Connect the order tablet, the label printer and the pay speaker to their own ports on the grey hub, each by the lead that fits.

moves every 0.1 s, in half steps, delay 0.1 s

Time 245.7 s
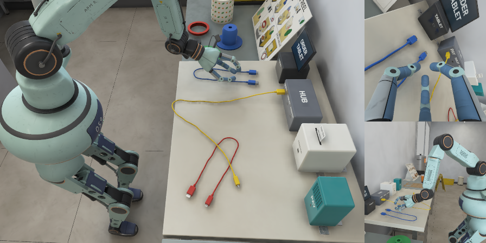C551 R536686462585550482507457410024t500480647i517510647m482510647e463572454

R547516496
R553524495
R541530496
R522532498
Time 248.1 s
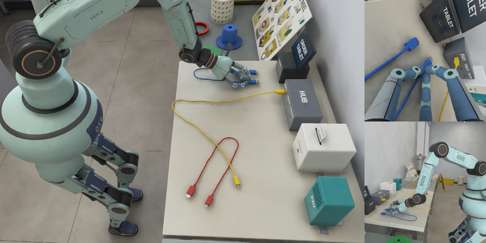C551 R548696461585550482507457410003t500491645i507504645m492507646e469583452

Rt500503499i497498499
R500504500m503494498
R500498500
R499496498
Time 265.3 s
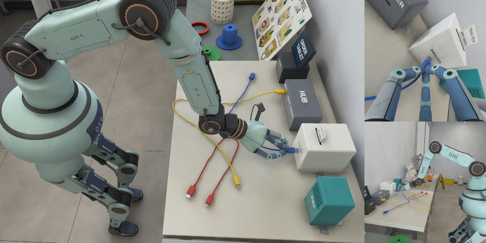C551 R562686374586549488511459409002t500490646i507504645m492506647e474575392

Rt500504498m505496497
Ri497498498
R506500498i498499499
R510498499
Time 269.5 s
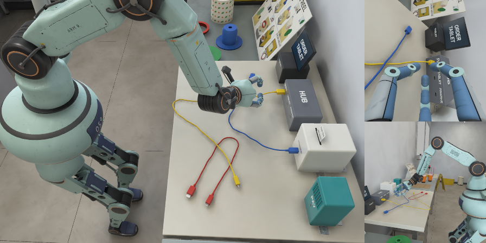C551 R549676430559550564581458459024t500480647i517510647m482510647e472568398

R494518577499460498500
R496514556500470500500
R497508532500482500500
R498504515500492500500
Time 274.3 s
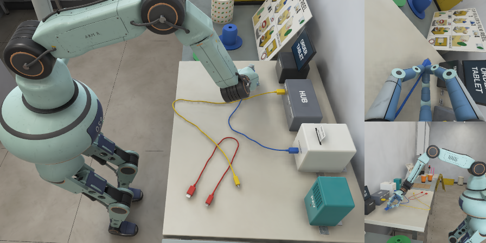C551 R552689461538550578589457484003t500490646i506503645m492506646e480585411

R500474471502530499500
R502466458504544501500
R502460445504556501500
R502462439504560499500
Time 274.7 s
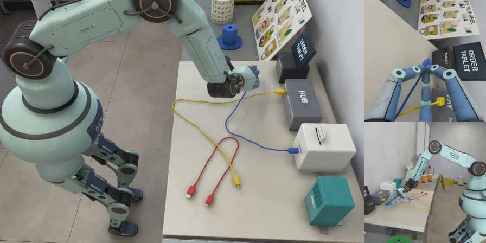C551 R552683453557548566581458460003t500490646i506503645m492506646e477577411

R501468433506562498500
R501478427506564498500t500503499i498499499m504496498
R503488420506562498500t500504498i497499498m504496497
R504496417505560496500i497498498m505496497
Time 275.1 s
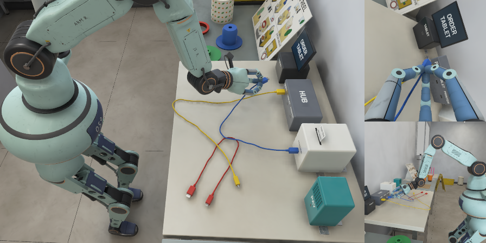C551 R553677436582545535554459426002t500490646i506503645m492506646e472566413

R504508415505554496500t500505498i496498498m506495497
R504518415505548494500
R507528425503536495500
R512536436503526495500
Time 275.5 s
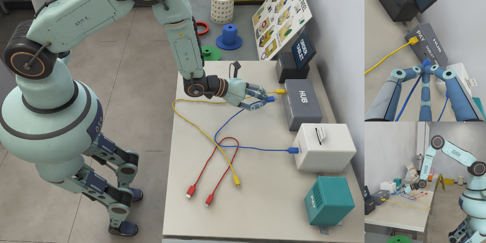C551 R554679417591542504521462410002t500490646i505503645m492506646e473567414

R520536454503516497500m505496497
R522530470501510498500t500503499i499500500m503497498
R521520485
R516512497
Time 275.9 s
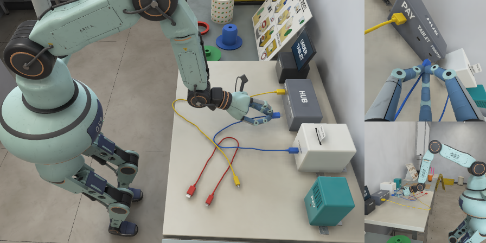C551 R558686408591540494511463408002t500490646i506503645m492506647e477576411

Ri498499499
hold
R500500500
hold
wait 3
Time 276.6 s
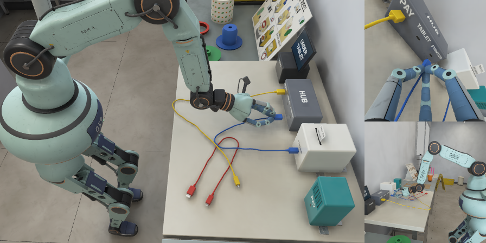C551 R560687408591540494511462408002t500490647i506503645m492506647e477578411

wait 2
R509492503504500505500
R519486507507500508500
R516490506504500507500
R509498502
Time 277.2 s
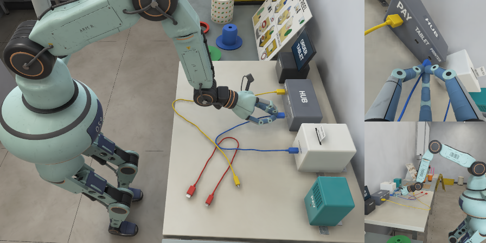C551 R562685408590544495512466407002t500490647i506503645m492506647e477576411

R506502498
R505502496
R505502496
R505502496
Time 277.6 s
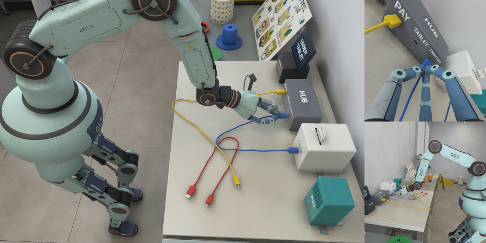C551 R563686408589545495512466407002t500490647i506503645m492506647e477576411

R505502496
R505502496
R504500499
R505498503
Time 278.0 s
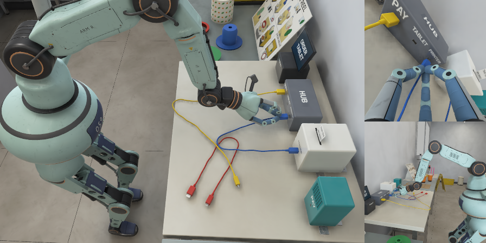C551 R564686407589544495512466407001t500491646i506503645m492506646e477576410

hold
hold
Rt500504498i497499498m504497497
Ri497498498m505496497
Rt500505498i496498498
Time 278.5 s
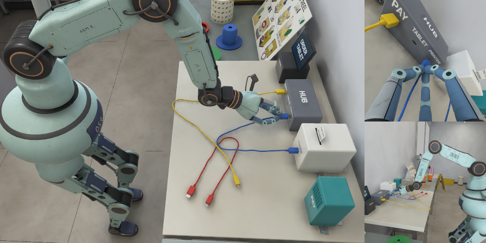C551 R565686408589545495512466407001t500491646i506503645m492506646e477576411

R507500502
R509500503t500504498i497498498
R516498504i498499499
R523498501m504497498
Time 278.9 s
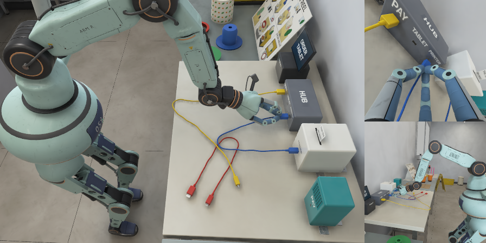C551 R565686408589545495512466407001t500491646i505503645m492505646e477576411

R529496500
R531496499t500504498
R533496498
R533496498
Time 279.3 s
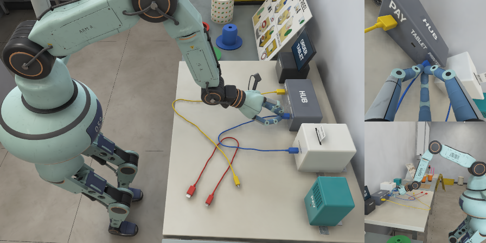C551 R567686408589546495513466407004t500489647i504503645m488505647e477577411

R533496498
R529498498501500496500
R514498498
R501500498
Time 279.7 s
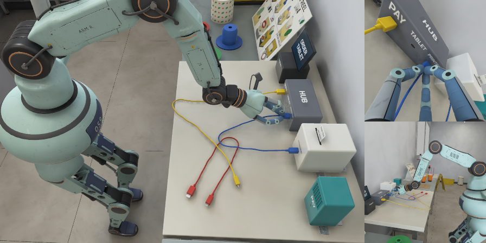C551 R568685408589546496514466407005t500489646i504503645m488509648e477577411

R496504499
R492504500i500499500
R492504500
hold
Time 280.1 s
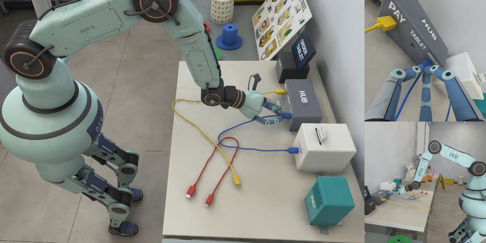C551 R567685408589545496513466407003t500490646i504503645m490509647e477576411

Rt500503499
hold
Rt500499500i498499501m499500500
R504498499
R510496499t500499500
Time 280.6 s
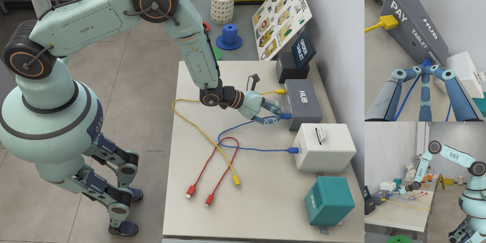C551 R566686408589544496513466407001t500491646i505503646m492505646e477577411

R514496498i496498500
R516496499i496497500m501500500
R519498501t500504498i497498498m505498498
R525498501i497498497
